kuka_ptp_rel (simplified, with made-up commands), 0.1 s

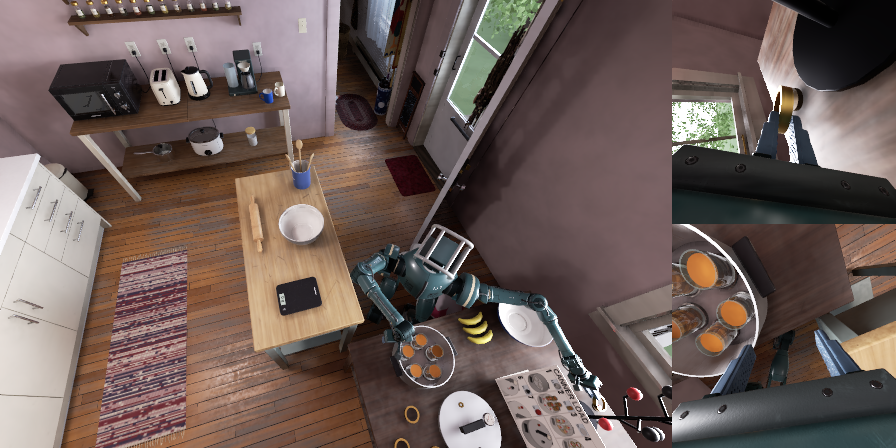R joints 132 19 -107 80 129 -97 32, 448 -70 216, -1 -1 -100, 42 -91 0, 76. L joints 56 108 -83 63 -121 19 148, 250 920 45, 38 79 -47, -21 -42 -88, 14. Torso joints 208. Base. Camera 818 -261 1565, -52 -18 -83, -40 92 4

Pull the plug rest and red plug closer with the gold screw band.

L: PTP_REL {A1 -0.23, A2 1.34, A3 -0.40, A4 1.41, A5 1.02, A6 -0.35, A7 -0.63}
L: GRIP(6.7)
